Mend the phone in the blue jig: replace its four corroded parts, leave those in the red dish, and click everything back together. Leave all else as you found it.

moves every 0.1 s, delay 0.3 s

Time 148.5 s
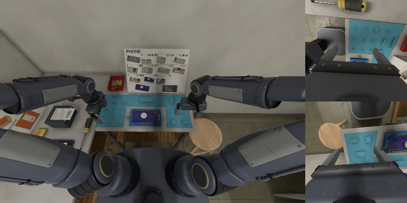C556 R546640320500600500400500501110e574531266 L430640321500600500501500600110e415533261 E500556

done
